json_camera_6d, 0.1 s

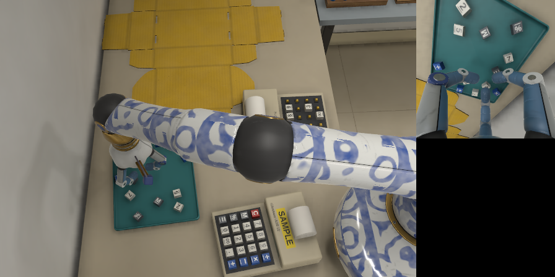R -161 71 1014, 6 47 88, -100 3 5, 25, tips 0 -21 132, 18 10 133, -18 10 132. Base. Camera 974, -4 -47 -88
{"arm": {"position": [-0.161, 0.071, 1.014], "rotation": [0.003, 0.883, -0.469, -0.998, 0.029, 0.047], "gripper": 0.025, "thumb": [0.000, -0.021, 0.132], "index": [0.018, 0.010, 0.133], "middle": [-0.018, 0.010, 0.132]}, "base": [0.000, 0.000, 0.000]}

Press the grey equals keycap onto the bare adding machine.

{"arm": {"position": [-0.180, 0.087, 1.027], "rotation": [0.002, 0.882, -0.471, -0.999, 0.021, 0.034], "gripper": 0.025, "thumb": [0.000, -0.021, 0.132], "index": [0.018, 0.010, 0.132], "middle": [-0.018, 0.010, 0.132]}, "base": [0.000, 0.000, 0.000]}
